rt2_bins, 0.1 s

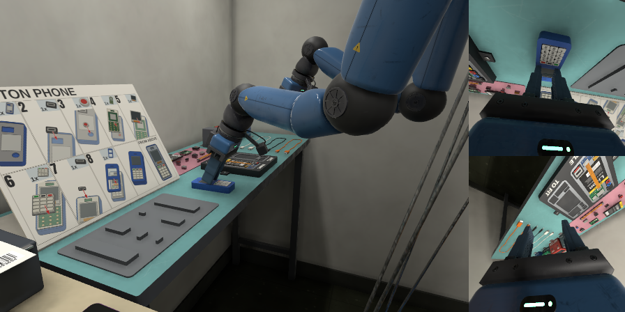R 491 -302 162, 42 -9 -90, 51 85 16, 58. L 554 19 33, 42 8 -90, -20 98 0, 24. Base. Camera 97 620 284, 52 -82 -25, -84 -54 1

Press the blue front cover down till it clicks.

0 128 128 128 128 128 128 99 128 128 128 128 128 128 191 128 128 128
